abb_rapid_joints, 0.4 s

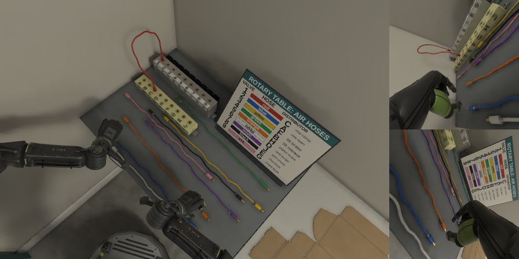R joints 57 57 -68 129 37 -112 65, 392 -303 86, -23 -39 -89, 95 -28 -12, 13, tips 15 27 125, 15 67 126, 7 43 74, -10 40 66, -21 39 59. L joints 90 20 -109 92 29 -77 69, 610 102 103, 31 44 -84, -94 24 -23, 13, tips 15 -27 124, 15 -67 125, 6 -44 74, -10 -40 66, -21 -39 60. Torso joints 455. Base. Camera 287 -318 1034, 41 10 -91, 26 -97 1
T_ROB_R: MoveAbsJ [56.9,56.5,-67.6,128.8,36.6,-112.1,64.7], vmax, fine, tool0;
T_ROB_R: g_MoveTo 13.1;
T_ROB_R: Set_thumb [15.0,26.9,124.8];
T_ROB_R: Set_index [14.8,66.6,125.8];
T_ROB_R: Set_middle [6.5,43.3,73.9];
T_ROB_R: Set_ring [-9.9,40.1,66.0];
T_ROB_R: Set_little [-21.5,39.2,59.4];
T_ROB_L: MoveAbsJ [89.9,20.5,-108.7,92.1,29.1,-76.8,68.5], vmax, fine, tool0;
T_ROB_L: g_MoveTo 13.0;
T_ROB_L: Set_thumb [14.9,-27.4,124.1];
T_ROB_L: Set_index [15.5,-66.9,124.8];
T_ROB_L: Set_middle [6.3,-43.9,74.3];
T_ROB_L: Set_ring [-9.9,-40.0,65.8];
T_ROB_L: Set_little [-21.1,-38.8,59.8];
Set_torso [454.5];
Set_base [0.0,0.0,0.0];

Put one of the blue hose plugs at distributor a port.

T_ROB_R: MoveAbsJ [81.9,49.5,-102.7,126.8,45.7,-115.4,85.4], vmax, fine, tool0;
T_ROB_R: g_MoveTo 12.9;
T_ROB_R: Set_thumb [15.3,26.7,124.9];
T_ROB_R: Set_index [14.6,66.3,125.8];
T_ROB_R: Set_middle [6.5,43.4,74.1];
T_ROB_R: Set_ring [-9.9,40.0,66.0];
T_ROB_R: Set_little [-20.5,38.9,58.6];
T_ROB_L: MoveAbsJ [90.7,21.4,-113.6,90.5,29.0,-72.2,58.8], vmax, fine, tool0;
T_ROB_L: g_MoveTo 13.2;
T_ROB_L: Set_thumb [14.8,-27.5,124.0];
T_ROB_L: Set_index [15.4,-66.7,124.7];
T_ROB_L: Set_middle [6.2,-43.8,73.8];
T_ROB_L: Set_ring [-10.0,-40.0,65.8];
T_ROB_L: Set_little [-20.8,-38.7,59.9];
Set_torso [455.6];
Set_base [0.2,0.0,0.0];
